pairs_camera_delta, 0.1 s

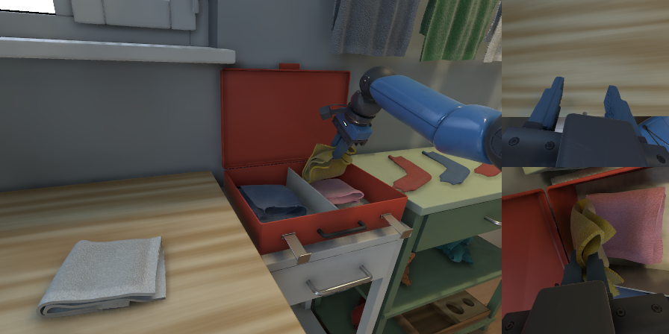R 235 -40 791, -20 64 74, 28 76 -59, 9. L -169 187 105, -37 53 77, 93 25 28, 55. Base. Camera 1103, 5 -91 -41

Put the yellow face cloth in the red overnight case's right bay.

R: position x=+3 y=+22 z=+0 rotation rx=-1.7 ry=+0.3 rz=-0.4 grip=-4 | L: position x=+0 y=+0 z=+0
